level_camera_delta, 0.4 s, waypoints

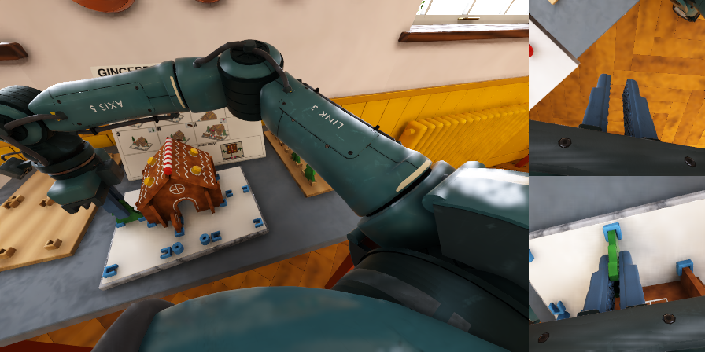R -300 306 224, 5 100 2, -35 0 94, 7. L -500 73 -22, -1 100 0, 79 0 -61, 15. Base. Head -32 43. Camera 364, 0 68 73, 100 0 0

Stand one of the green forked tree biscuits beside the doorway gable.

R503504501498500506501 L500500500 B500500500
